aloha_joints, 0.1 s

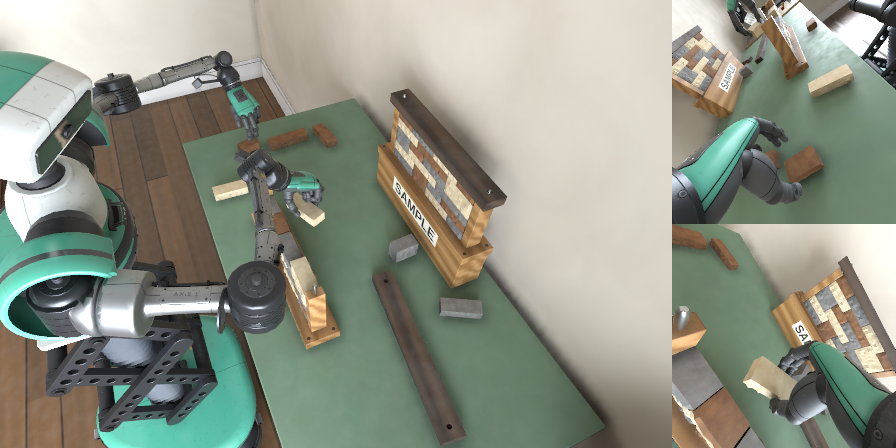R joints 89 26 -91 105 46 -79 60, 508 6 973, 7 -19 -98, 94 33 1, 38, tips 14 19 124, 25 71 126, 7 73 125, -9 41 58, -21 41 53. L joints 47 62 -38 55 106 -86 -93, 474 481 877, 0 0 -100, -27 96 0, 64, tips 15 -7 124, 23 -86 125, 6 -86 125, -10 -40 66, -21 -39 60. Torso joints 287. Base. Camera 277 -719 1837, 25 58 -78, 92 -40 0
[0.828, 1.086, -0.667, 0.962, 1.856, -1.501, -1.630, 0.67, 0.015, -0.007, 0.124, 0.023, -0.086, 0.125, 0.006, -0.086, 0.125, -0.010, -0.040, 0.066, -0.021, -0.039, 0.060, 1.552, 0.451, -1.583, 1.825, 0.806, -1.375, 1.051, 0.39, 0.014, 0.019, 0.124, 0.025, 0.071, 0.126, 0.007, 0.073, 0.125, -0.009, 0.041, 0.058, -0.021, 0.041, 0.053, 0.287, 0.000, 0.000, 0.000]

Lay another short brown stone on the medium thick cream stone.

[0.828, 1.086, -0.667, 0.961, 1.855, -1.501, -1.630, 0.67, 0.015, -0.006, 0.124, 0.023, -0.086, 0.125, 0.006, -0.086, 0.125, -0.010, -0.040, 0.066, -0.021, -0.039, 0.060, 1.577, 0.354, -1.553, 1.868, 0.827, -1.586, 1.252, 0.24, 0.019, 0.057, 0.111, 0.022, 0.050, 0.119, 0.006, 0.056, 0.119, -0.010, 0.041, 0.057, -0.021, 0.041, 0.051, 0.287, 0.000, 0.000, 0.000]
